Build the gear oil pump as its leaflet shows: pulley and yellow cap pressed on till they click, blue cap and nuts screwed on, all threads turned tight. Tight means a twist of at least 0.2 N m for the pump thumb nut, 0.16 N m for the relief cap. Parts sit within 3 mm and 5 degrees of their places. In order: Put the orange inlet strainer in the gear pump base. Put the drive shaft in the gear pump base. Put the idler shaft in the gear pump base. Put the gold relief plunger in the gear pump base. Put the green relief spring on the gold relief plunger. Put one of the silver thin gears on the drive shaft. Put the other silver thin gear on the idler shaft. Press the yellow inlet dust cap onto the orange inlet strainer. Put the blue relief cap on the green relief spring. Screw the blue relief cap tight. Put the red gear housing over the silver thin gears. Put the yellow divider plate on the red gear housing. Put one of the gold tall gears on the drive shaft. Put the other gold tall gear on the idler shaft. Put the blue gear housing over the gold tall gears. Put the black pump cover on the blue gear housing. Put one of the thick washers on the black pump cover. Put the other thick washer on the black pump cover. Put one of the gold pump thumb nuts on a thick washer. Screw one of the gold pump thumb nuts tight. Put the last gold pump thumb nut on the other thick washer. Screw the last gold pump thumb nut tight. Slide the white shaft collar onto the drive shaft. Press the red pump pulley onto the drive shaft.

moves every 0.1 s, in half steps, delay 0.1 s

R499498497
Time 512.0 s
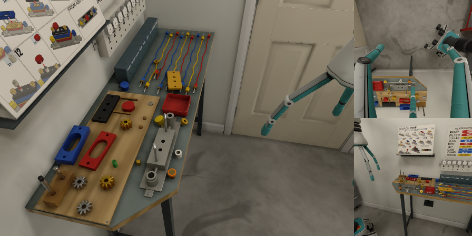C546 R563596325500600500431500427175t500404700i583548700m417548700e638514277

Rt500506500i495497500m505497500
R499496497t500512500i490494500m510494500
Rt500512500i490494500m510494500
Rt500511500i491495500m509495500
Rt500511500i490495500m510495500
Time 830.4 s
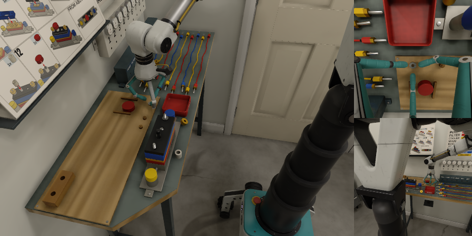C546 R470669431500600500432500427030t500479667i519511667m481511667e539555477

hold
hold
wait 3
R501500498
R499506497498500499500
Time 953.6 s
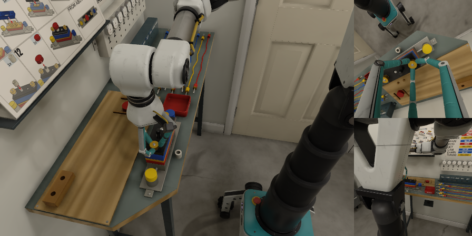C546 R480641359503599513401505488018t500484698i512507698m485508699e520565431

R502498501504570509500
R502498501504570509500
R502498501504570509500e504512497
R502498501504572509500
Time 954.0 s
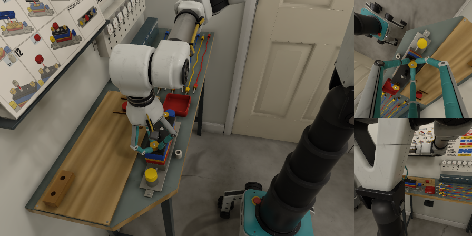C546 R480641359503599513405499530018t500485698i512507698m485509699e521568430

R502498501504572509500
R503498499504572509500i473493490m527481486
R503498499503570511500
R504498500503570511500
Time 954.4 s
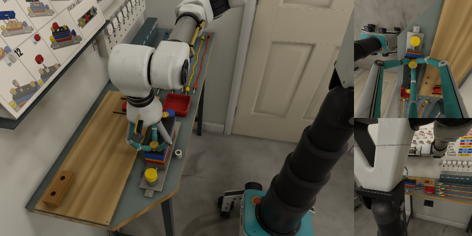C546 R479641359503599513426494567018t500485698i513506698m486510699e522571430

R504498500504570509500e506514494
R503498499504572509500
R503498499504570509500t500516495i471496490m525477486
R503498499502556508500i470498490m525475486
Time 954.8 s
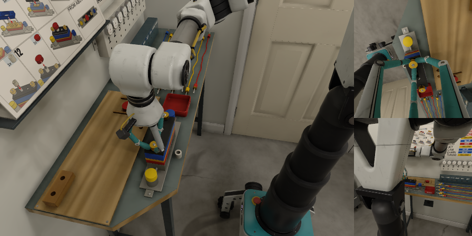C546 R479641359503599513454490588018t500486697i514504698m488512699e523573429

R504498500502540505500i470499490m523474486
R503498499501488498500i470500490m521474487
hold
Ri469502490m521473486
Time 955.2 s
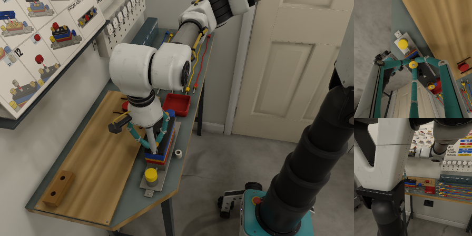C546 R479641359503599513473488595018t500486697i514504698m488512699e524574429

hold
hold
R503498499500510500500
R503498499501520503500
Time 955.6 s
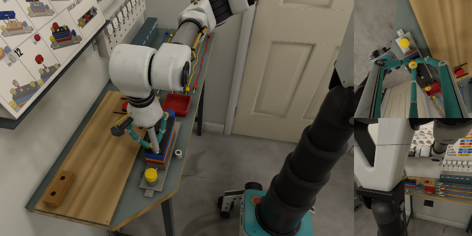C546 R479641359503599513467488594018t500486697i513505698m486511699e524574429

R503498499501528503500i470502490m522473486
R504498497503530504500
R504498497503532504500
R504498497503530504500
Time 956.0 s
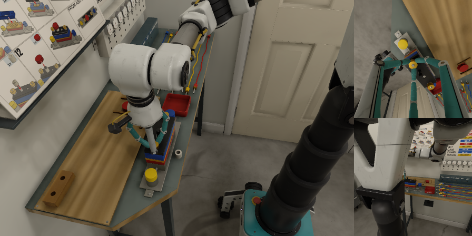C546 R479641359503599513480488597018t500486697i513505698m487511699e524576428

R505498498501522503500t500515495m521471485e500500500
hold
hold
R504498497
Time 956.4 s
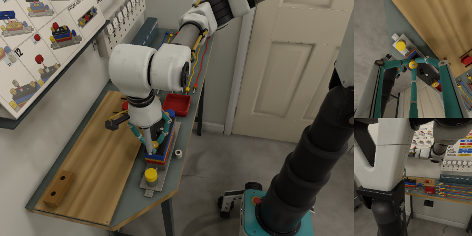C546 R479641359503599513493487599018t500486697i513505698m487511699e524576428

hold
Ri470503491m521470485
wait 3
R504496497t500508498i487498496m512487494
Rt500499500i499500500m501500500
Ri501501500m499500500
Rt500499500i500502500m498500500
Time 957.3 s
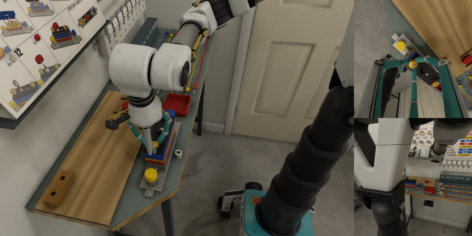C546 R479641359503599513494487599021t500484698i516504699m486513700e524576428

Rt500498500i500503500m497500500
R503496499t500497500i501503500m497501500
R505486498500492500500t500497500
R508476498500480500500t500499500i501502500
R514472496498464499500t500501500i500502499
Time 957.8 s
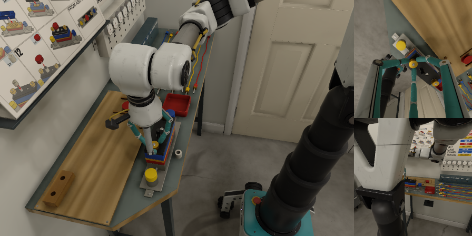C546 R480640359503599513493487599027t500481698i518507699m483513700e524576428

R518474496498452499500
R522480498499440497500t500499501i502502500m498500500e488464526
R523482499499432497500t500497501i502502501m498499500e485450531
R522486501499430497500t500496501e486452529
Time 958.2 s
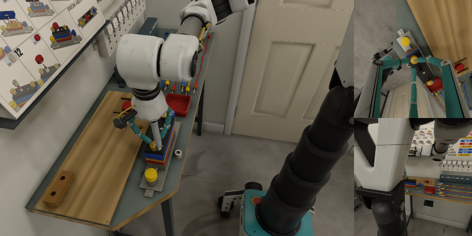C546 R482636359499599513463488592029t500481698i519509699m482514700e522570433

R522488501501434498500m499499500e493466526
R521492500501436498500i500501500m499499500
R521492500501438498500
R520496502502438496500
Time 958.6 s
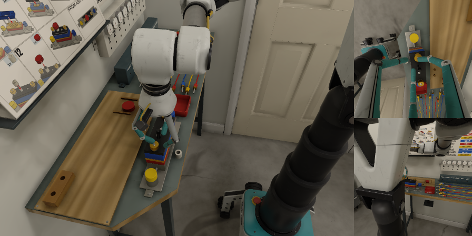C546 R485634359495599512430488571032t500478699i520511699m480512700e522565437

R519496503504438497500t500499501
R519498503504436497500
R520500504503436499500
R520502504504432500500e501480523
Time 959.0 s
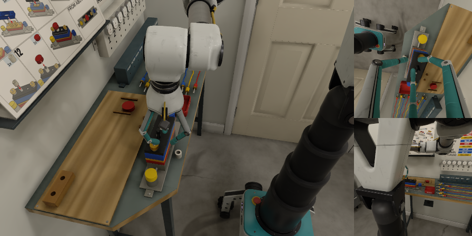C546 R488634360492599511409489540033t500477700i520511699m480512700e522563440

R522504505505428498500
R522506505507424499500
R524510506508420498500
R526512507510416499500
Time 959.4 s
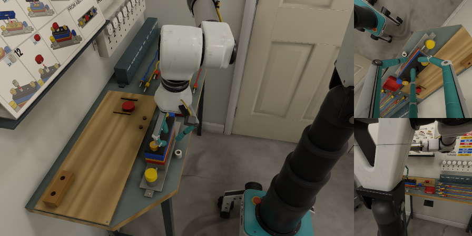C546 R491635361488599510401488498033t500477700i520511699m480512700e522560443

R526514510512412500500e501476523
R526518510513408500500e502480522
R526522510513406500500e505490523
R525526509516406500500e506496519
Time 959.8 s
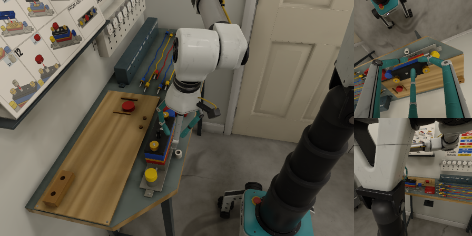C546 R495638363483598509416490447033t500477700i520511699m480512700e522557447

R525530509516408500500e505494516
R522532510519410499500e501486514
R518534510519414499500e500480513
R512536511518416501500
